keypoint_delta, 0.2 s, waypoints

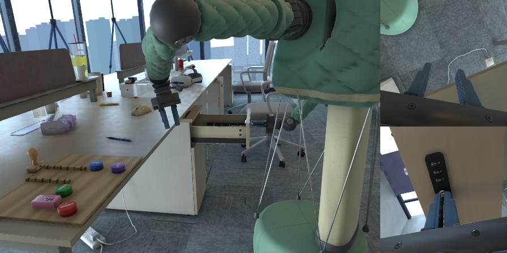R 370 535 1730, -98 0 21, 0 100 0, 4. L -90 331 1120, 20 96 -21, -73 1 -69, 43. Base. Camera 1140, -2 29 96, 100 5 0

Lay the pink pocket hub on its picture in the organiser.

R500500499501504502501495502 L456493431513498496504499504 B500500500
